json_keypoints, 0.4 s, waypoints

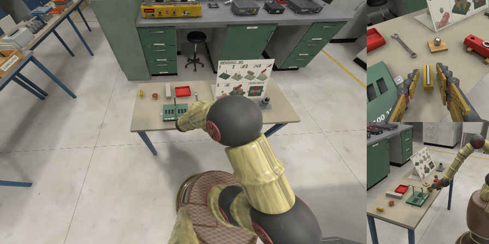R 566 138 811, 71 -35 -62, -44 -90 0, 39. Base. Camera 43 201 1557, 51 5 -86, 10 -100 0
{"arm": {"points": [481.4, 179.6, 885.4, 579.0, 164.8, 811.0, 553.1, 111.4, 811.3]}, "base": [0.0, 0.0, 0.000]}

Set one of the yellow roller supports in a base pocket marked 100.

{"arm": {"points": [483.0, 177.8, 878.2, 579.6, 160.7, 804.0, 556.3, 112.4, 804.2]}}
